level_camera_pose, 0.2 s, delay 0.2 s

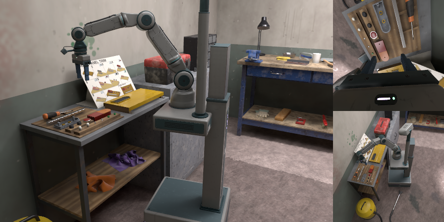R -446 344 1538, 1 100 0, -71 1 70, 70. Base. Camera 1433, 0 33 94, 100 0 0
R388586635501600500429501570070 B500500500

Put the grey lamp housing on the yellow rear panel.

R376599621500600500415500553070
